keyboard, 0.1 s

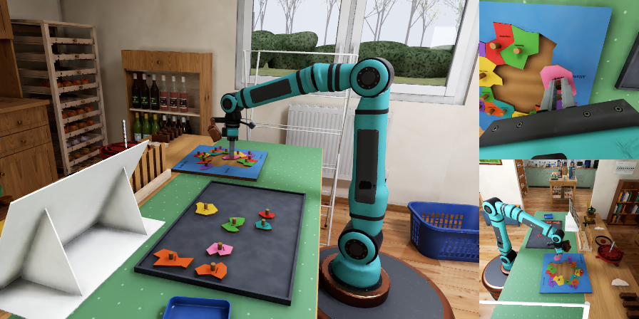R -19 445 1332, 0 100 -1, 5 -1 -100, 10. Camera 527, 1 33 94, 100 -4 0

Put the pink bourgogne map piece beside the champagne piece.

> a6 w24 e2 x10
